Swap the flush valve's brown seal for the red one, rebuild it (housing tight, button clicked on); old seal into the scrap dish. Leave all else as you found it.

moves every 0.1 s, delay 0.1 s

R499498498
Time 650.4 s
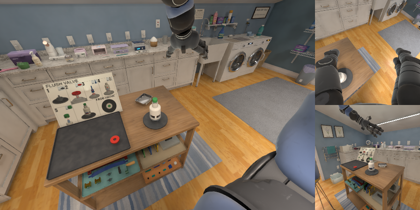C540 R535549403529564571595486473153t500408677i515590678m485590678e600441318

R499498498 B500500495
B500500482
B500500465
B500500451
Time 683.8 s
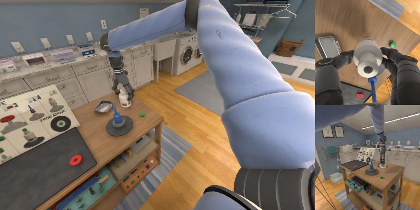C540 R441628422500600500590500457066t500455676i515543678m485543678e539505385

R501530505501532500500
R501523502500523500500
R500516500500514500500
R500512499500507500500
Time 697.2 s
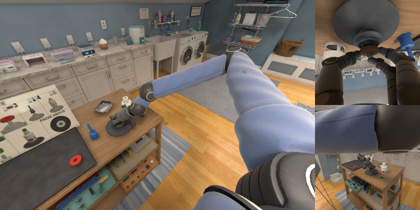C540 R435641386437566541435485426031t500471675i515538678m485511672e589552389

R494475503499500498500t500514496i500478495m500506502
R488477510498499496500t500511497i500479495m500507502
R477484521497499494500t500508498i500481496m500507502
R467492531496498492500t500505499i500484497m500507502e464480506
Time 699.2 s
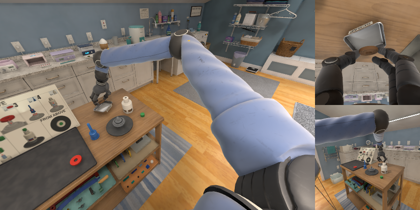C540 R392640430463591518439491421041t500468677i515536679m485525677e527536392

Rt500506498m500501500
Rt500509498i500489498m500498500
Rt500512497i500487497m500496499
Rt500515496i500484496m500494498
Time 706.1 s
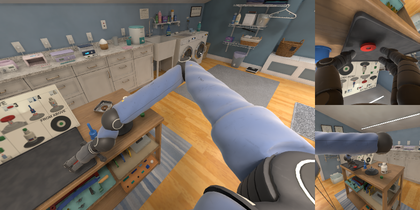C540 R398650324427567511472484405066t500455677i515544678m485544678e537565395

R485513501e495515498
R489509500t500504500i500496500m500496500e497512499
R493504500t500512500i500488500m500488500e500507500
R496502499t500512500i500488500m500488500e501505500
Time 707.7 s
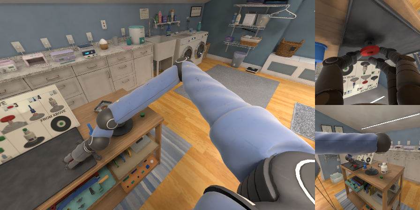C540 R393648327427567513470485406032t500473675i515540679m485513673e533565394

R525474534500508499500t500503499i500484497m500510503
R528478540500509499500e539474502
R529481541500509499500t500508498i500481496m500502500e540476502
R529485541500509499500t500515496i500478495m500495499e543484500
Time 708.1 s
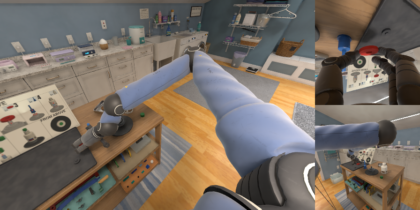C540 R404638343429567521459484410039t500469676i515537679m485524677e545553395

R530488541500509499500t500517495i500477494m500493498e544490499
R530490542501509499500t500518495i500477494m500494498e544492496
R530492543501509500500t500514496i500480495m500498499e544494496
R530494542501509500500t500509497i500484496m500504501
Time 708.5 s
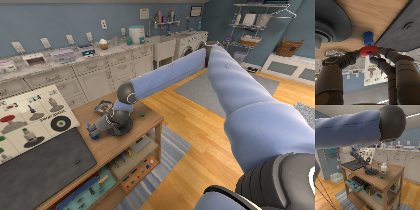C540 R417633361433568530448485416035t500470676i515537679m485517674e563547395

R530496541501509500500t500503500i500488498m500509503
R528499538501508500500e541506492
R524500534500507501500i500486497e537504492
R518500526500505501500t500506498
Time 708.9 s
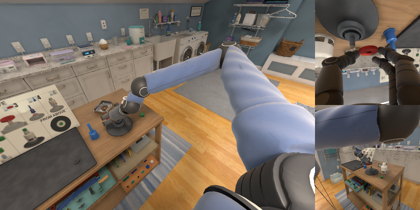C540 R430633379436567538438485423041t500467677i515536679m485525677e580547392

R512499517501504501500i500488497
R506499507
Rt500508498i500488497m500499499
Rt500512497i500485497m500496499
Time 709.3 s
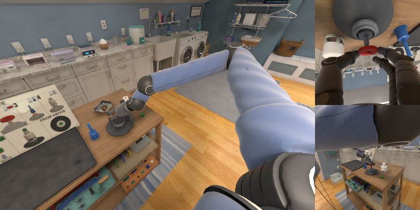C540 R434633386437566541435484426041t500467677i515535679m485526677e588548390

Rt500515496i500482496m500494498
Rt500517495i500480495m500493498
Rt500515496i500481495m500496499
Rt500507498i500487497m500503501
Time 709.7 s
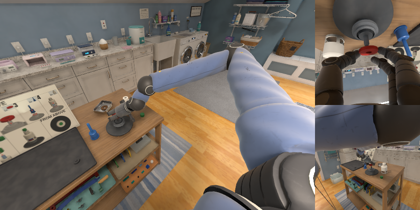C540 R434633385437566541435484426037t500469676i515536679m485520675e589548390

Rt500505499i500488497m500506502
R499499499t500504500i500489498m500507502
R500503500498500500500t500505499i500487497m500504501
R501508501497500500500t500507498m500501500
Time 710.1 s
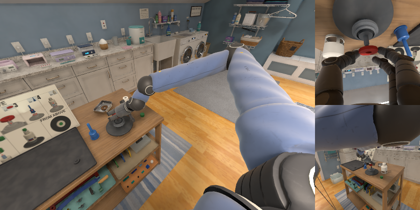C540 R434633385437566541435484426041t500467677i515536679m485525677e588548390

R501510501498500500500
R500511500
R499512499t500510498i500486497m500498500
R499513499t500513497i500483496m500496499
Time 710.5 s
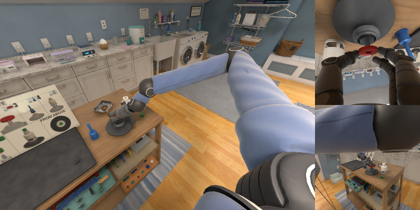C540 R435638386437567539435482426041t500467677i515536679m485525677e590552389

R500513499t500515496i500482495m500494498e504509500
R500512498t500512497i500483496m500497499e503508499
R499507498t500509498i500486497m500501500e503508499
Rt500505499i500488498m500505502
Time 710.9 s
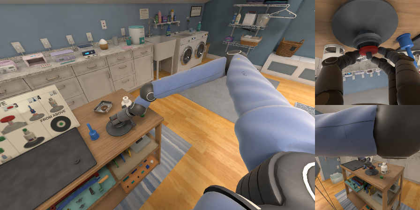C540 R435644386437567539435482426038t500468677i515536679m485521676e590555389

R500498499
Rt500505499i500487497
Rt500504499i500490498m500501500
R499499499t500502500i500497500m500499500
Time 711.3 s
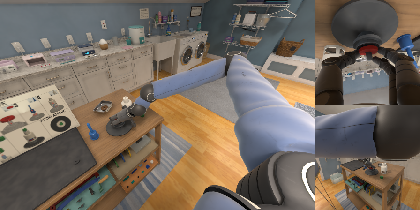C540 R435644386437567539435482426041t500467677i515536679m485525677e590556389

R499500499t500499500i500501500
Rt500498500i500503500m500501500
Rt500497500i500504500m500503500
Rt500496500i500504500m500505500
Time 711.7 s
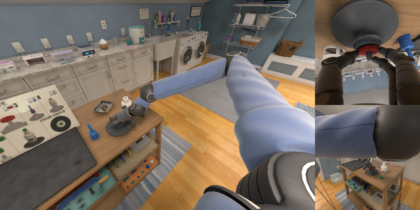C540 R435645386437567539435482426044t500466677i515538679m485525677e590557389

Rt500487499i500510499m500516500
Rt500487499i500507499m500516500
Rt500493499i500502499
Rt500499500
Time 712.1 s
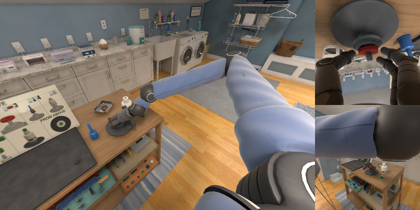C540 R435645386437567539435482426067t500453677i515546678m485540678e590557389

R503495497m500503501
R508490494m500500501
R511485490501499499500t500505500i500495500m500496500
R512482488502499499500m500495500
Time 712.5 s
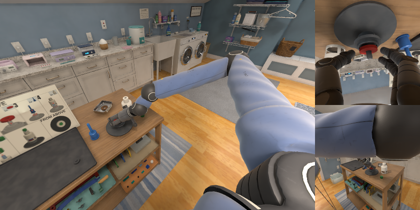C540 R437642385437567539435482426068t500454677i515545678m485543678e592556389

R504481482504496499500t500505500i500495500
R491480474504492498500t500504500m500497500e490484503
R477484467504489497500t500513497i500491498m500490498
R467492466504489497500t500505499i500497499m500496499
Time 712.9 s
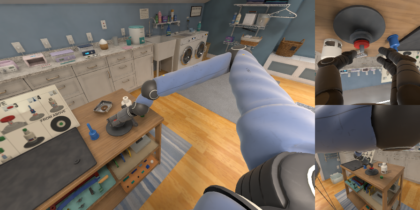C540 R436634376435566537441487420056t500460677i515539678m485538678e591550389

R463502467505489498500t500498500i500501500m500502500e459504511
R462509470505488498500e460509510
R465514475504489498500t500495501m500504501e466515506
R470516482504491499500i500501501e475521505
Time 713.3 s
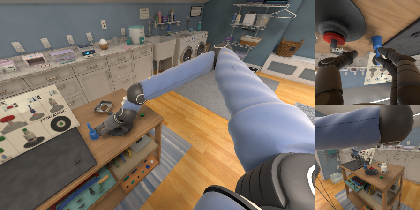C540 R421636363432567531455495411054t500461676i515538677m485537678e573549393

R477516488503492500500e487520501
R483512495502494500500e495517502
R490507498e499513500
Re502507500
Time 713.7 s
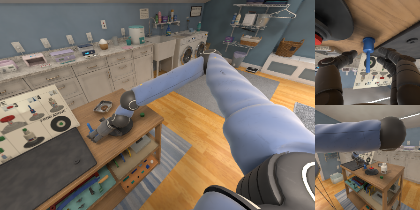C540 R412643359430566527464499407056t500460676i515539678m485538678e564556395

hold
hold
hold
R500499499501499500500
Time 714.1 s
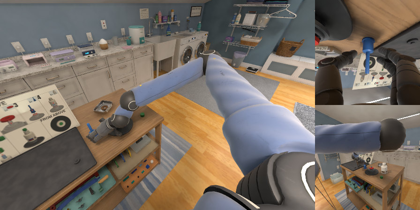C540 R412643359430566526464499407056t500460676i515539678m485538678e563557395

hold
R499499499500500500500
hold
hold
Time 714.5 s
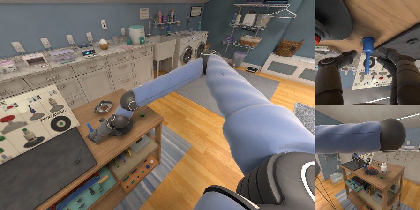C540 R412643359430566526465500406056t500460676i515539678m485538678e563557395

R496503500
R491508502
R485514504
R481517505e488515501
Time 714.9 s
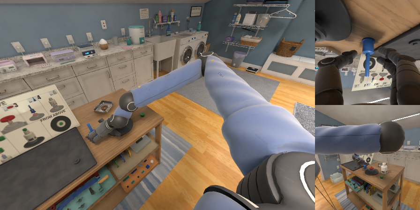C540 R409646360430566526465500406056t500460676i515539678m485538678e562559395

R482516505e488513500
R485512504t500501500i500499500m500499500e491511500
R491508502t500509500i500490500m500491500e497511500
R495502501501500501500t500512500i500488500m500488500e501506500
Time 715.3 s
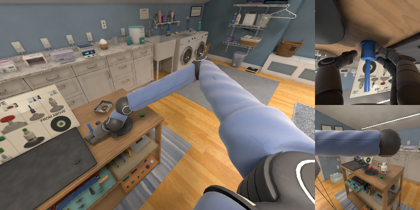C540 R402653363430566526465500406055t500461676i515538678m485538678e556564395

R498500499t500512500i500487500m500488500
R498500499t500503499i500497499m500497499
Rt500513495i500490496m500492497
Rt500524490i500482493m500484494
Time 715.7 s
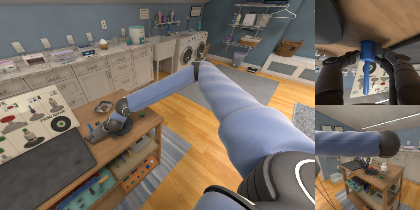C540 R401654363429565527465500406037t500469677i515529678m485528678e555565395

Rt500530488i500477492m500479493
hold
Ri500476492
R499495499m500479493
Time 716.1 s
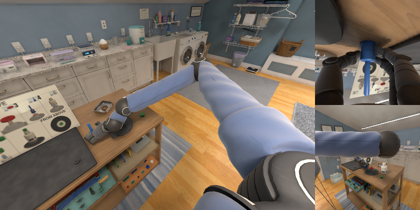C540 R401654363429565527465500406034t500472675i515529677m485527677e555566395

R499488499
R502479500500501500500
R506473502500503500500e504479500
R513468507500504499500e510474501
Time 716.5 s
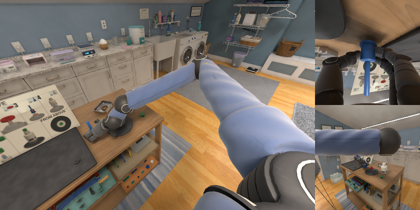C540 R402648364429565527464500407034t500472675i515529677m485527677e556563395

R521465513500505499500e520472499
R529467518500506499500e529472497
R534471521500507500500e535475496
R537477523500507500500
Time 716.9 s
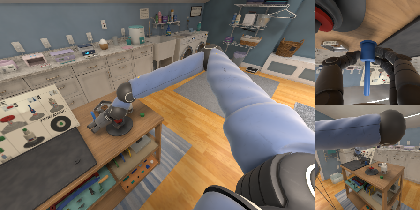C540 R412634370432566533457500410034t500472675i515529677m485527677e563551395

R539484524500507499500
R537491522500506499500
R533495520500506500500e538499492
R526498516500505500500e531498492
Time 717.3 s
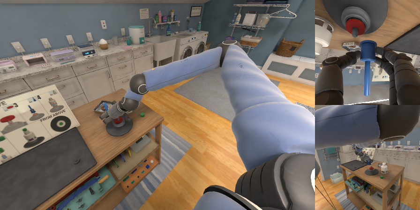C540 R428629380435566538449499414034t500472675i515529677m485527677e580545392

R518498511e523502495
R510499505500502499500e514504496
R504499502e506501498
hold
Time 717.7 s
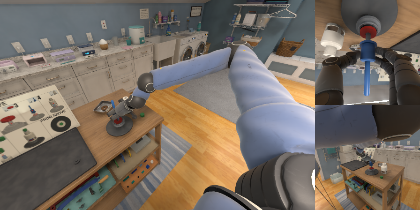C540 R435629385437566541445499417034t500472675i515529677m485527677e589546389

hold
hold
hold
R499504499499500500500
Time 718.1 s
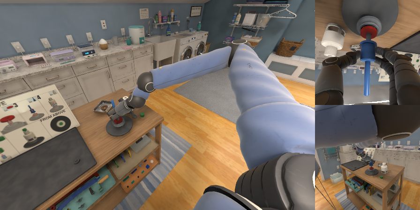C540 R435628385437566541445500417034t500472675i515529677m485527677e589544389

R499510500
R499513500499500499500
R499512499
R499512498
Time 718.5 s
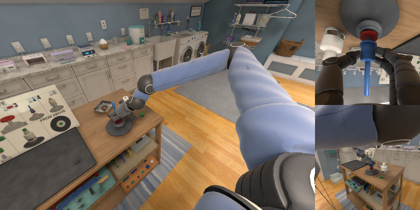C540 R435633385438567540445499417034t500472675i515529677m485527677e589547389

R500513499
R500508499
hold
hold
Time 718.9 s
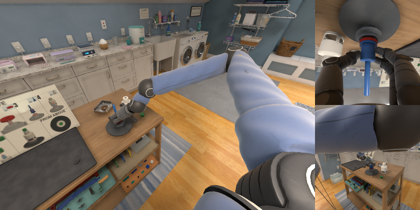C540 R435638385438567540445499417033t500472675i515529677m485527677e589551390

R499499499t500521492i500481494m500484495
R499500499t500507498i500494499m500495499
Rt500499500i500501500m500501500
Rt500498500i500502500m500502500
Rt500497500i500503500m500503500
Rt500496500i500504500m500504500
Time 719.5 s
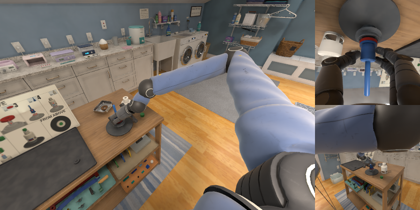C540 R435638385438567540445499417038t500470675i515531678m485529677e589552390

Rt500492500i500508500m500508500
Rt500493501i500506500m500507501
Rt500495501
Rt500497501m500503501
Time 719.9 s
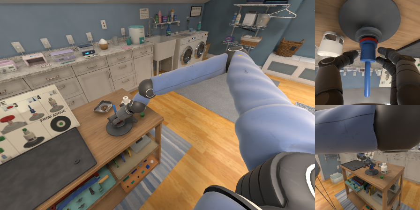C540 R435638385438567540445499417053t500462676i515538678m485536678e589552390

R503495497e506497498
R508490494m500501500e511494496
R512485490e515492494
R514482489m500501500e516490494
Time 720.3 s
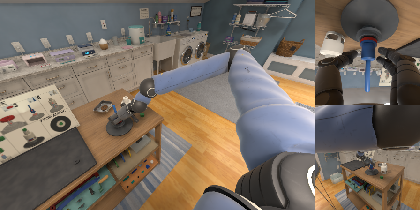C540 R437636384438567540445499417056t500460677i515538678m485538678e591551389

R514482491501499499500t500491500i500509500m500509500e515487494
R514484492503497497500t500484500i500516500m500516500
R515482502505492490500
R517483515506486481500
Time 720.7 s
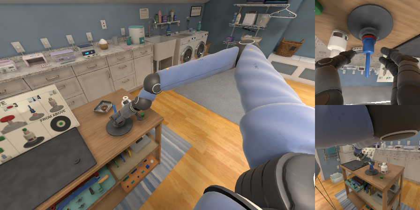C540 R444629380438568540448503415077t500450677i515549678m485549679e596544387

R515483527505481476500
R511485534504479475500e491463497
R505487538503478475500
R500489539501477475500
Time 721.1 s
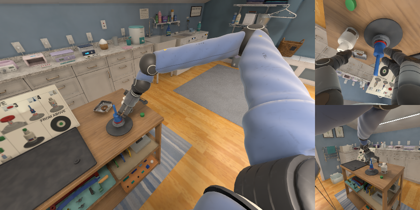C540 R450623393453583530478522405087t500445677i515554678m485554678e595530385

R495491539500476476500
R491492539499475478500
R487493539498474479500e442475505
R484496538497474480500e432477504
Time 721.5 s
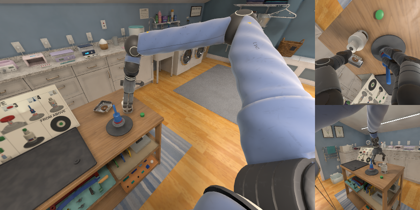C540 R449621409474595516522522405087t500444677i515554678m485554678e579519387

R482499533496475482500e429482502
R482504527495478484500
R486506519496483488500
R490507511497488492500e457496497
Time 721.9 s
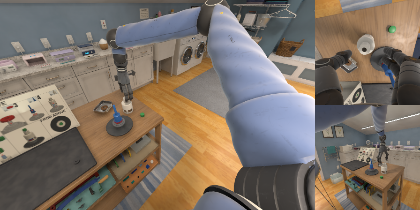C540 R443622422494600503557505418087t500444677i515554678m485554678e552511388

R495505505499493496500e473495497
R498501501500497498500
hold
hold
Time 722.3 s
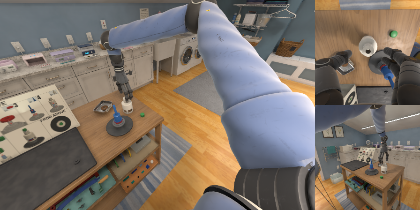C540 R441624424500600500565500424087t500444677i515554678m485554678e540509387

hold
R499507499
R500516498
R500523498
R500526499
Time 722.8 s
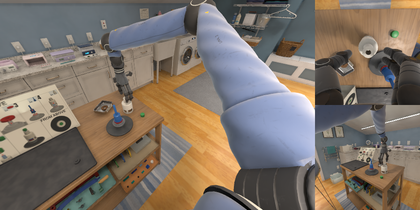C540 R441628425500600500564500423087t500444677i515554678m485554678e539511387

R500527499
R500525498
R500521498
R500515499501500500500t500504500i500495500m500496500
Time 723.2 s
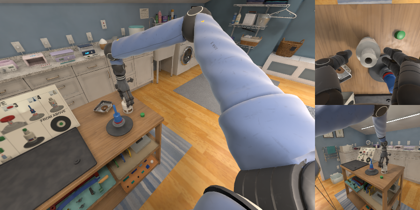C540 R441639424500600500564500423087t500444677i515554678m485554678e538518389

R500509499t500512500i500488500m500488500e497506501
R499503499t500512500i500488500
R499500499t500512500i500488500m500488500
R500500498t500504499i500497500m500497499
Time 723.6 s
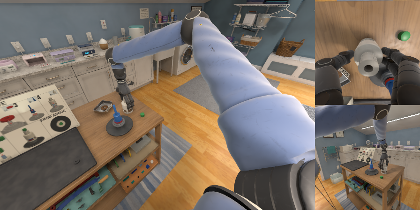C540 R441644424500600501564500423070t500453677i515546678m485546678e538520390

Rt500517497i500488498m500489498
Rt500529493i500479496m500480496
R499500499t500532491i500477495m500478495
Rt500533491i500474495m500474495
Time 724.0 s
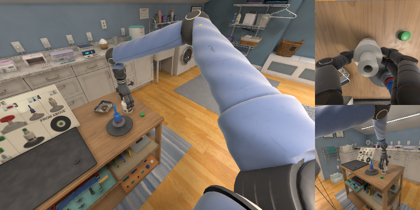C540 R441645424500600501564500423066t500455676i515544678m485544678e538520390

R500498499
R500491499
R499483498500498500500
R499476497500490500500
